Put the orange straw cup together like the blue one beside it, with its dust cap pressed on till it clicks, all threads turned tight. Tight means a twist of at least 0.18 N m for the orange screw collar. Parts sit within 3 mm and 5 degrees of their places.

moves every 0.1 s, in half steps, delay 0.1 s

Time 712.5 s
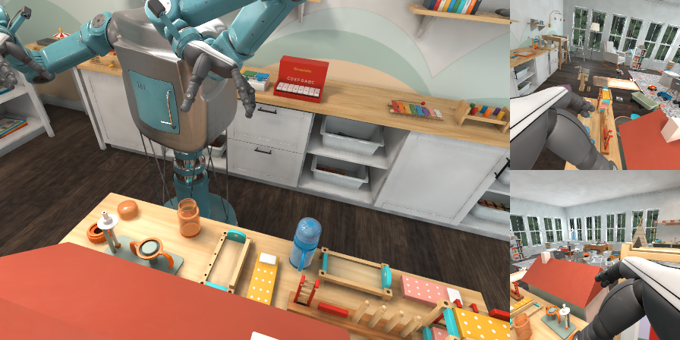C539 R365571417572566478492476403096t515488623i521606624m504606625e309596499 L487558368505565424400497491096t515512623i521394624m504394625e522507425

hold
B499503504
B497511516
B494523531
B490534546
B487542557
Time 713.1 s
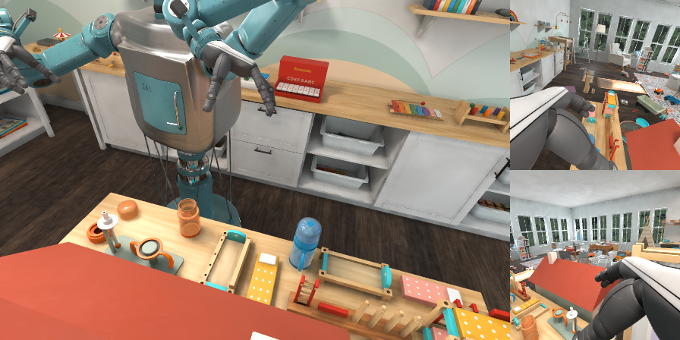C539 R377571411574566483499476403096t515488623i521606624m504606625e314596492 L501558369510565424401497484096t515512623i521394624m504394625e530507428

B485547565
B483550569
B483550570
B484548567
B486543560
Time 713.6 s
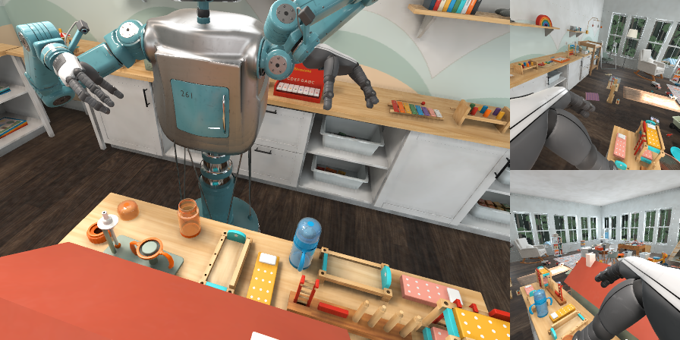C539 R429571395575566502523476406096t515488623i521606624m504606625e346596458 L560558386528565429408497460096t515512623i521394624m504394625e571507449

B489536550
B492526537
B495515522
hold
hold
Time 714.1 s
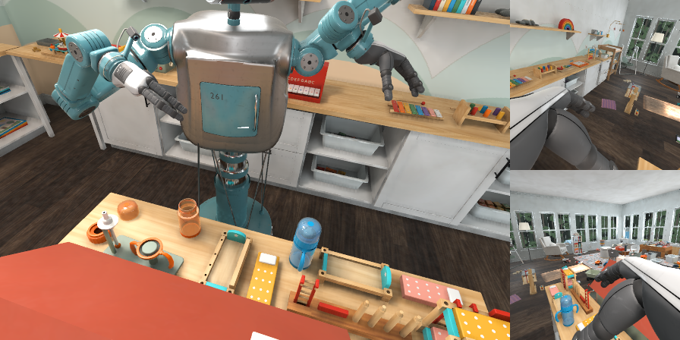C539 R461571392574566513537476410096t515488623i521606624m504606625e373596440 L591558403538565434415497447096t515512623i521394624m504394625e596507469

hold
hold
hold
hold
hold
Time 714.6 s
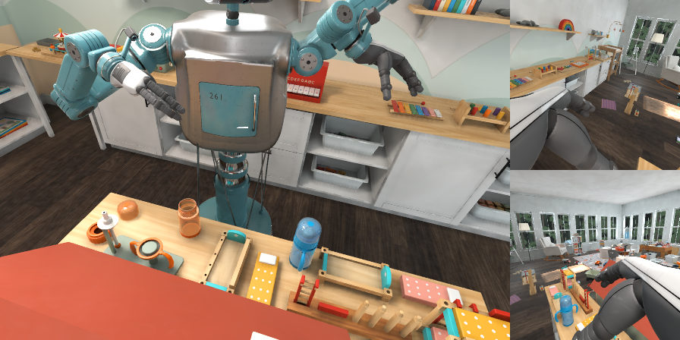C539 R459571392574566513536476410096t515488623i521606624m504606625e372596440 L590558402538565434415497447096t515512623i521394624m504394625e596507469

hold
Ri499500500m500490500
Ri497500500m500466493
Ri495500500m501445471
Ri495500500m502450457
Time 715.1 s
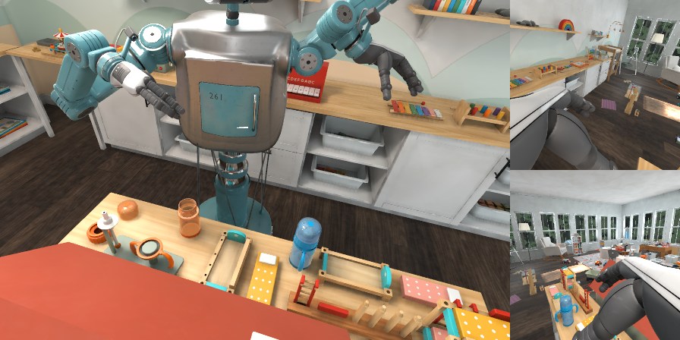C539 R459571392574566513536476410091t515488623i519606624m504583622e372596440 L590558402538565434415497447096t515512623i521394624m504394625e596507469

Rm502472461
hold
Rm500497491
Rm500500494
hold
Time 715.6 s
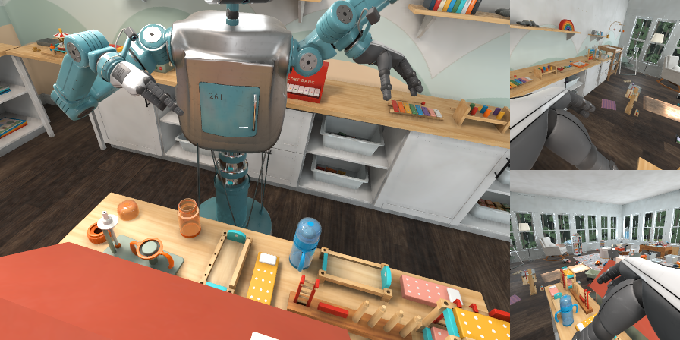C539 R459571392574566513536476410071t515488623i515605624m506543578e372596440 L590558402538565434415497447096t515512623i521394624m504394625e596507469

hold
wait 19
L501504502501498502500
L502514508502496508500
L505526515506492513500e509506508
L505536523509490520500e510508512
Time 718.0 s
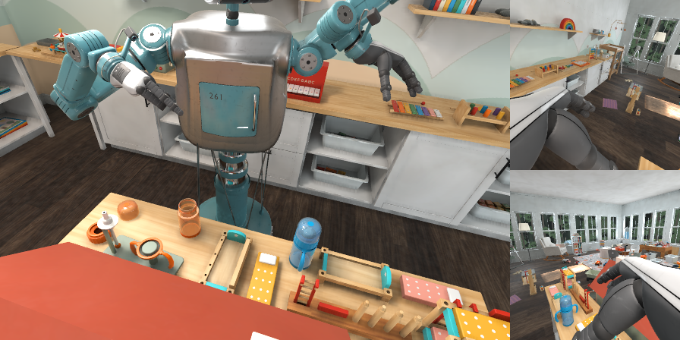C539 R459571392574566513536476410072t515488623i515605624m506544574e372596440 L590559403538566435416495446096t515512623i521394624m504394625e596508469

L503546530513486527500e515512514
L500558540515482535500e519516515
L494566546517476541500e522520516
L483570553517472547500e524524517
L470574558519470555500e527530519
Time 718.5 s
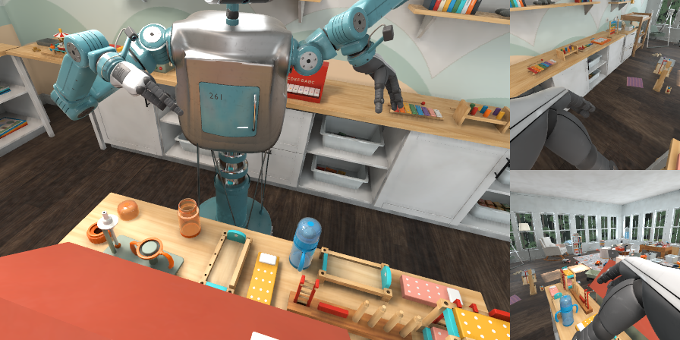C539 R459571392574566513536476410072t515488623i515605624m506544574e372596440 L590573412526582448428481433096t515512623i521394624m504394625e600511472

L457574562521466560500e529534520
L440568563525462566500e531538518
L423556562527458571500e531542518
L407542557530454574500e532546515
L394522550533452578500e533552513
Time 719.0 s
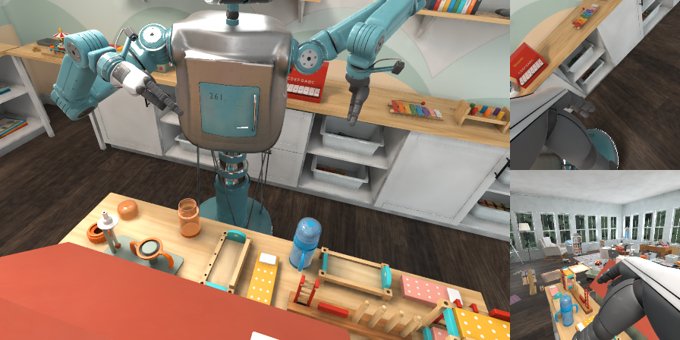C539 R459571392574566513536476410072t515488623i515605624m506544574e372596440 L575592429489594469470467410096t515512623i521394624m504394625e608521478

L387502540535448579500e533558513
L387480527540446582500
L390458511547446582500
L401440493552446580500e527566498
L418428478559446576500e523568495
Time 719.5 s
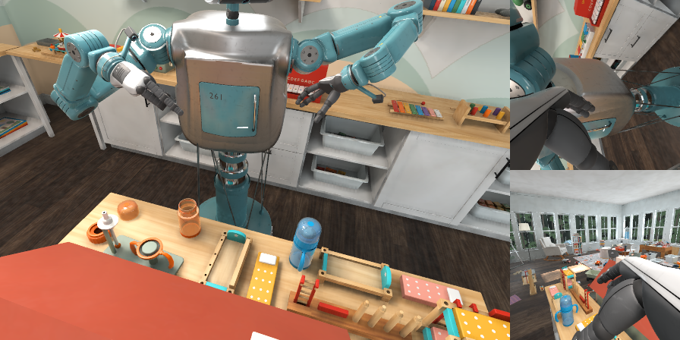C539 R459571392574566513536476410072t515488623i515605624m506544574e372596440 L544590439437575481531502405096t515512623i521394624m504394625e616535480

L435422462565450574500e520566490
L453422445571454572500e516562484
L470430432578458568500e512562477
L484444423582464560500e510558478
L493464418584470555500e506556473
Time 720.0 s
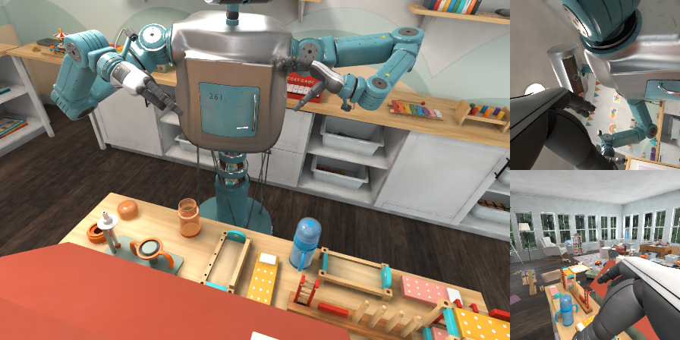C539 R459571392574566513536476410072t515488623i515605624m506544574e372596440 L527569427409535480540576449096t515512623i521394624m504394625e621552477

L500484414587474550500e504552472
L500504414590482545500
L498522419589488541500
L494540427587492536500
L488554437583496530500
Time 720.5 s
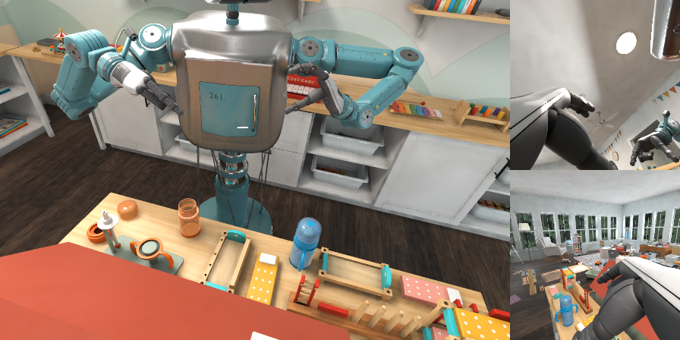C539 R459571392574566513536476410072t515488623i515605624m506544574e372596441 L526565406403510479504596529096t515512623i521394624m504394625e621565468

L484562448579500525500e494528466
L479568459576504522500e491522465
L476566470571504518500e489514466
L473568481565506513500
L474562489556506512500
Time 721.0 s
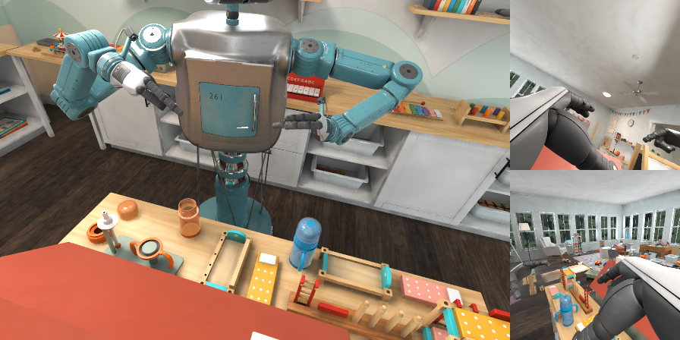C539 R459571392574566513536476410072t515488623i515605624m506544574e372596440 L521580393401501484487551585096t515512623i521394624m504394625e619572459

L477558495549506510500e493508477
L479550500542506508500
L482540502535506506500
L486532502528504504500
L490522503520502502500
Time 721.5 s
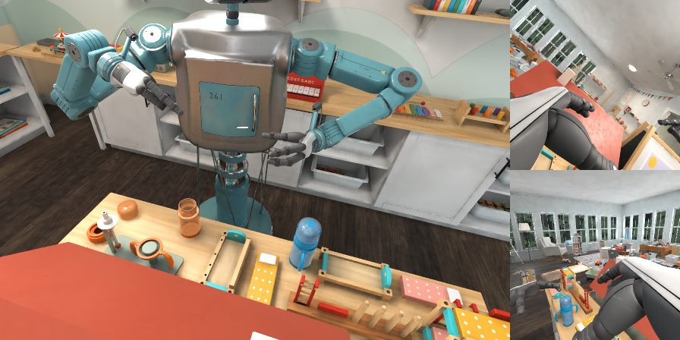C539 R459571392574566513536476410072t515488623i515605624m506544574e372596441 L515594392400498490490510599096t515512623i521394624m504394625e617575454

L495514504511502501500
hold
hold
hold
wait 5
R496512493503508503500t500503501i500492502 L485518498501494496500t500498501i500502501m500503500e491506478
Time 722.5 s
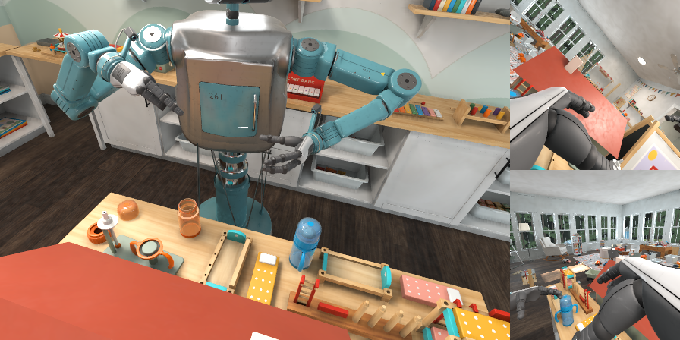C539 R459571392574566513536476410072t515488623i515605624m506544574e372596441 L514598392400498492492500600096t515512623i521394624m504394625e617575453

R491524486504518507500t500508502i500490502 L468538498503488489500t500492501i500508501m500508500e480516458
R486538477507526510500t500511501i500491501 L453558496505482484500t500489501i500511501m500512500e468530439
R483546472510532512500t500511500i500495500 L442572495508478479500t500493500i500506500m500505500
R484552469511534513500t500503500i500496500 L436582495509478476500t500495500i500504500m500505500
R484552469511534515500t500503500i500497500 L434584498509478474500t500496500m500502500
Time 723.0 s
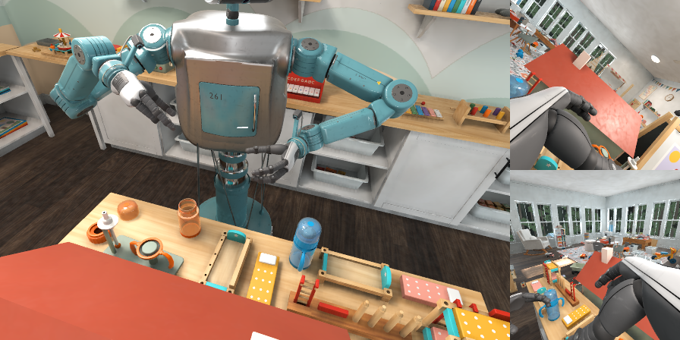C539 R457578388571570504522483404055t515499625i515595625m506544574e371596442 L505609391402509480480498598083t515502624i521405625m504404625e610581441

R484550469511534515500t500504501i500495501 L436584497507476475500t500492501i500506501m500504500
R484550469509534516500t500502500i500499500 L436582495507476475500t500498500i500501500m500501500
R484550469509536514500t500502500i500497500 L436580495507476477500t500502500m500501500e393566448
R484550469509536514500t500507500i500492500m500500498 L438576496508476479500
R484550469511536515500t500500499i500501500m500499500 L449560497505482482500
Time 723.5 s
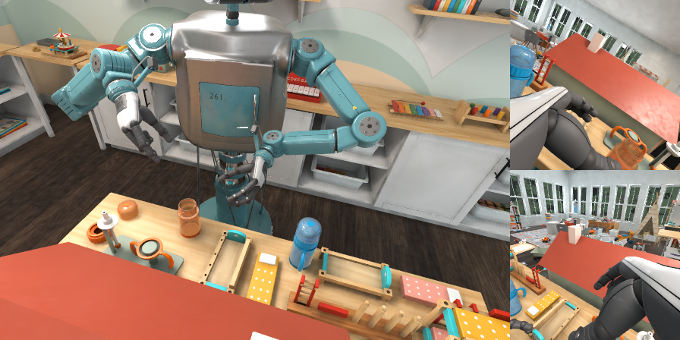C539 R452592379560579490492494401050t515502625i515590626m506544574e373597441 L488632389413531462459498591075t515498625i521407626m504407625e587599423

R486550469511534515500m500500501 L463542497504488486500t500501500
R486550469511534515500 L482522497502492493500
R484552469509534514500
R486550469509536514500 L500500500
R488552468511536515500
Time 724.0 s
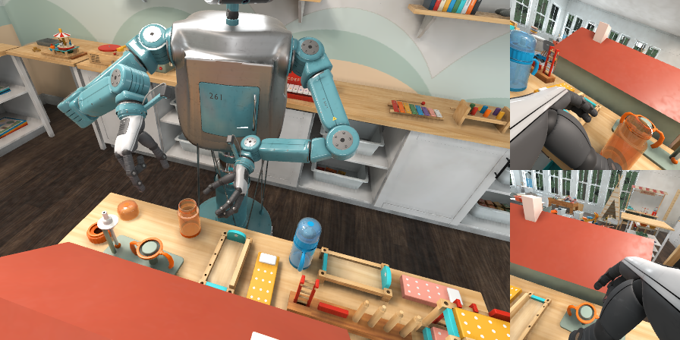C539 R447606370544588481461500408050t516502624i515591626m506544574e379599435 L480642389421541454450500586078t515500624i521407626m504407625e573607421

R485552467511534515500e526486469
R485552467511534515500e519472467
R483550467511534513500e521468466
R486548469511532513500e527470466
R488540474508528512500e525474471
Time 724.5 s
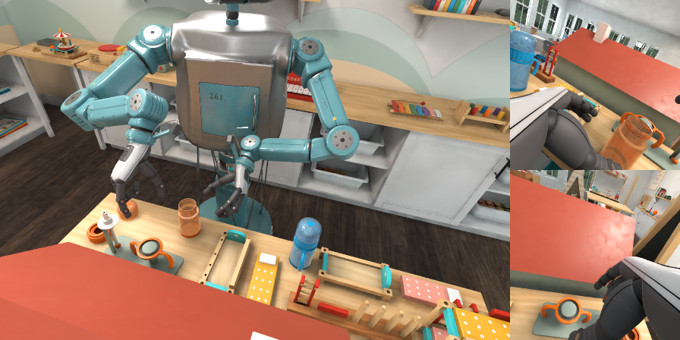C539 R443620361526594479434502425050t516502624i515591626m506544575e387596427 L480642389421541454450500586078t515500624i521407626m504407625e573607421

R492528482505520509500e518478478
R495514491e509488489
R499504498501502502500
hold
hold
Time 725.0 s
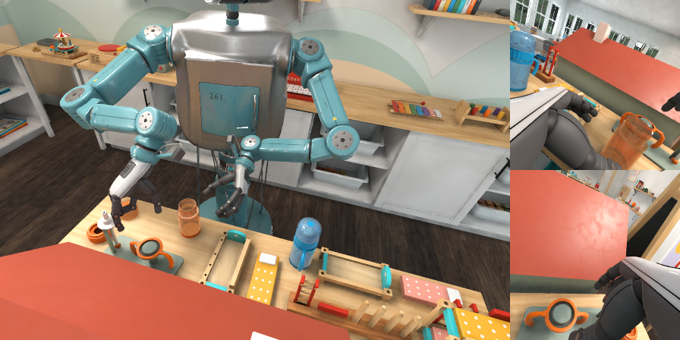C539 R440626357516597480423500436050t516502624i515591626m506544575e391591422 L480642389421541454450500586078t515500624i521407626m504407625e573607421

R505522490e505498496 L483510486
R510546480e510494493 L462522474
R514568477e515494489 L444534463
R514580479e520508491 L437540459
R512570484 L446534467
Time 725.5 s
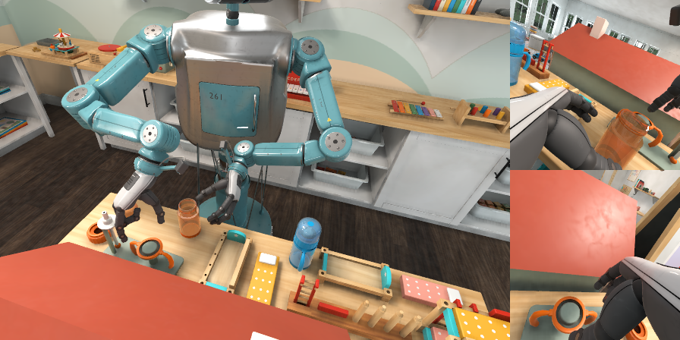C539 R442635354516597480423500436050t516502624i515591626m506544575e393590421 L473646384421541454450500586078t515500624i521407626m504407625e566609419

R507550489 L461522477
R505524496 L479510488
R502508499
L500500500
R500500500
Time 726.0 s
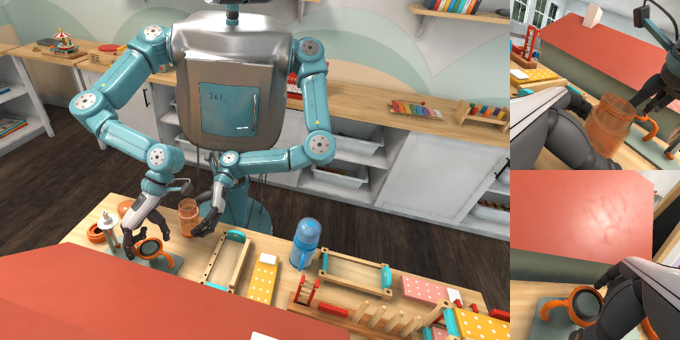C539 R444646352516597480424500436050t516502624i515591626m506544575e396594420 L464652378421541454450500586078t515500624i521407626m504407625e557612419

Rt500505501i500499500 Lt500498500i500502500m500503500
Rt500507501i500497500 Lt500495500i500504500m500505500
Li500504500m500505500
Rt500504500i500497500 Lt500496500i500504500m500505500
Ri500497500 Lt500496500i500504500m500505500
Rt500502500i500497500 Lt500496500i500504500m500505500
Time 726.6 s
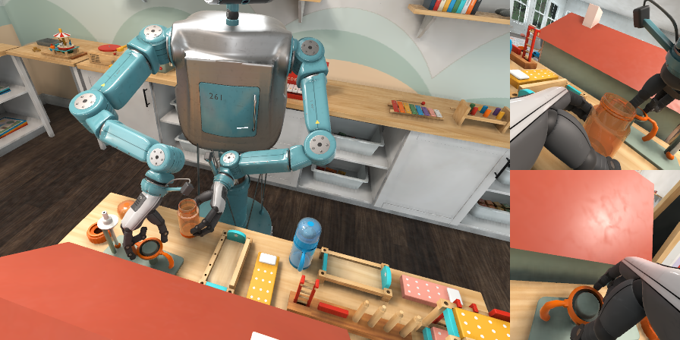C539 R444646352516597480424500436042t516509625i515588626m506544575e396594420 L464652378421541454450500586069t515496624i521411625m504412625e557612419

Rt500503500i500497500 Lt500496500i500504500m500505500
Ri500496500 Lt500496500i500505500m500505500
Rt500503500 Lt500496500i500505500m500505500
Rt499500500i500499500 Lt500496500i500505500m500505500
Rt500504500i500496500m500500498 Lt500501500i500505500m500499500
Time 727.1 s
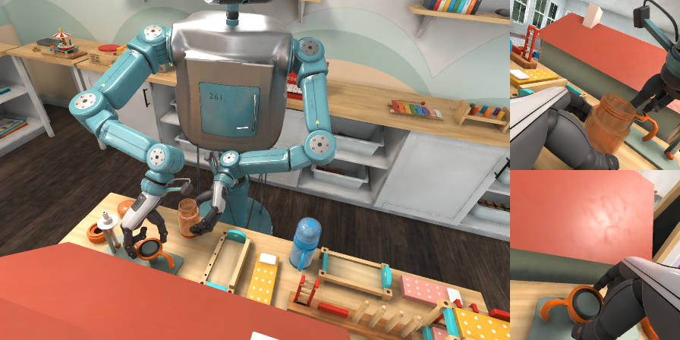C539 R444646352516597480424500436038t515511625i515584626m506544575e396594420 L464652378421541454450500586058t515491624i521418625m504419625e557612419

Rt500508499i500492499m500500497 Li500505500m500499500
Rt501510499i500491499m500500497 Lt500498500i500501500m500501500
Rt501511499i501490499m500500497 Lt500492500i500502500m500503500
Rt501512499i501489500m500500497 Lt500488499i500504499m500505499
Rm500500497 Lt500488499i500506499
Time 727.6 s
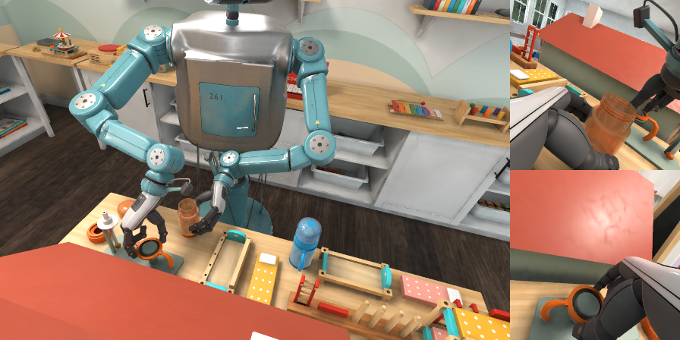C539 R444646352516597480424500436036t515512624i515583625m506544571e396594420 L464652378421541454450500586056t515491625i521421626m504419626e557612419

R500496500m500500497 Lt500488499i500507499m500506499
R500474500
R500448500m500500497
R503420503500496500500
R507406510500490500500m500500497
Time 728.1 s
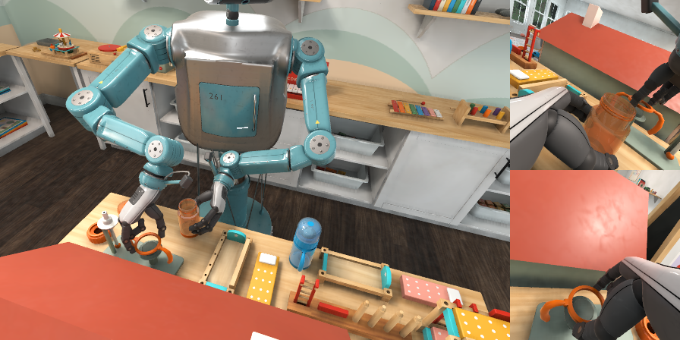C539 R444639352516597480424500435036t515512624i515583626m506544566e395591420 L464652378421541454450500586054t515490624i521421625m504420625e557612419

R513412521500480500500
R518432532500470500500m500501498
R524458536500464500500
R525478538501462502500
R525490538501462502500
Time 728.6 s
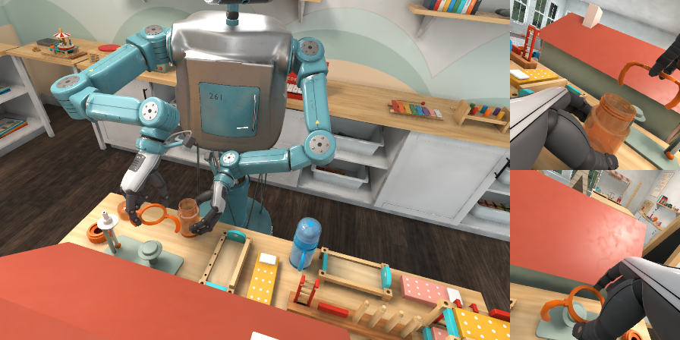C539 R449621359521597484441499419037t515512624i515583626m506545563e389582420 L464652378421541454450500587054t515490624i521421625m504420625e557612419

R527492538500462500500
R524492536500462500500
R524492536500462500500
R525492538500462500500
R527492538500462500500
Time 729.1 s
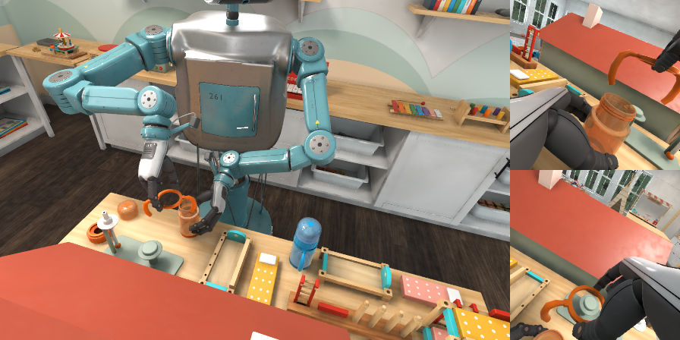C539 R456619369524597491473498404037t515512624i515583626m506545563e383581423 L464652378421541454450500587054t515490624i521421625m504420625e557612419

R527494538500462500500
R523504535500464500500
R517534526500472500500
R511562515500482500500 Lt501489499
R505566509
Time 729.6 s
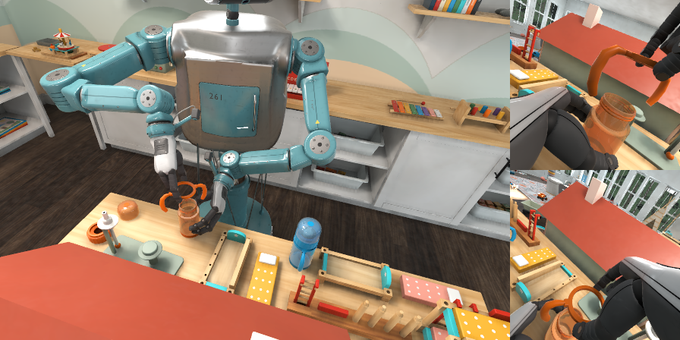C539 R461622378525597498503498400037t515512624i515583626m506545563e379581427 L464652378421541454450500587054t515490624i521421625m504420625e557612419

R501554504
R500532500
hold
hold
hold
R501506502501500496500
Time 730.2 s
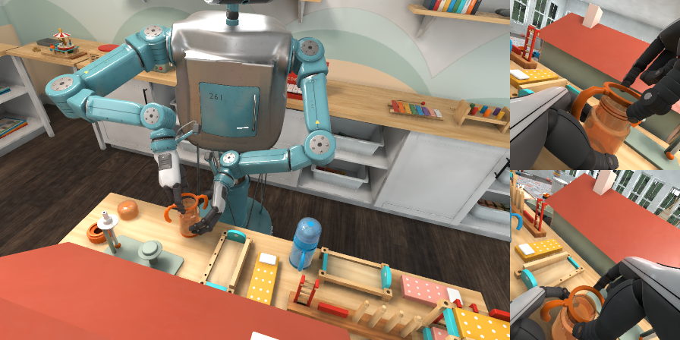C539 R462632378525597499504498400037t515512624i515583626m506545563e379587429 L464652378421541454450500586054t516490624i521421625m504420625e557612419

R503512501500500494500
R501518502501500496500
R501520502
R500524500
R502524499
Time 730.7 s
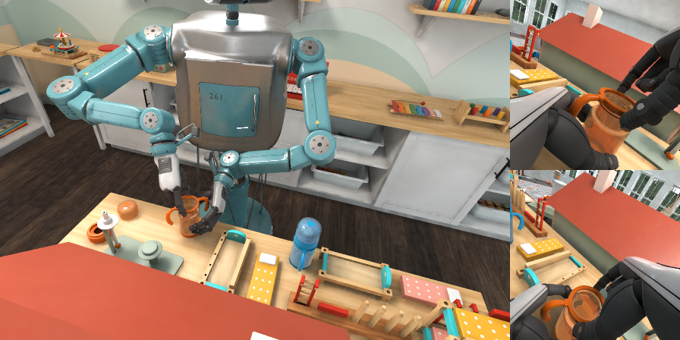C539 R462635379528596499504498400037t515512624i515583626m506545563e378589430 L464652378421541454450500586054t516490624i521421625m504420625e557612419

R500522500
R500520500
R500512500
hold
hold
